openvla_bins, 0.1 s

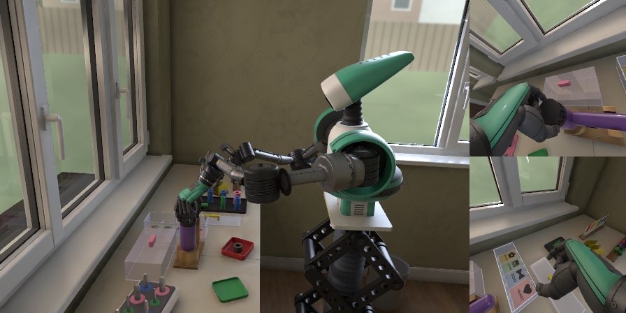R -107 118 1559, -47 88 2, -53 -30 79, 36, tips 15 11 124, 15 82 125, 6 43 74, -10 40 66, -21 39 59. L -165 213 1303, -4 95 32, 89 -11 45, 32, tips 16 -15 124, 15 -80 125, 6 -44 68, -9 -40 61, -21 -40 55. Base. Camera 1563, 4 -95 -32

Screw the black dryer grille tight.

128 128 128 128 128 128 97 128 128 128 128 128 128 128 128 128 128 128 128 128 128 128 128 128 128 126 169 141 48 128 132 129 128 124 129 128 128 127 128 128 127 128 128 127 128 128 128
